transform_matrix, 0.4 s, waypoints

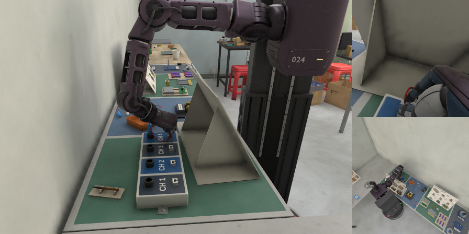R 129 -425 63, -46 7 -89, -2 100 9, 0, tips 14 31 104, 14 44 106, 6 38 53, -9 36 47, -18 35 43. Base. Camera 890 -348 460, -91 -7 -41, -7 100 0
matrix: -0.890 -0.021 -0.456 0.129 -0.060 0.996 0.072 -0.425 0.453 0.091 -0.887 0.063; gripper: 0.000; thumb: 0.014 0.031 0.104; index: 0.014 0.044 0.106; middle: 0.006 0.038 0.053; ring: -0.009 0.036 0.047; little: -0.018 0.035 0.043
base: 0.000 0.000 0.000

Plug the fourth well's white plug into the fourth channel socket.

matrix: -0.893 -0.021 -0.449 0.130 -0.046 0.998 0.044 -0.425 0.447 0.060 -0.892 0.055; thumb: 0.017 0.066 0.084; index: 0.021 0.009 0.082; middle: 0.006 0.038 0.054
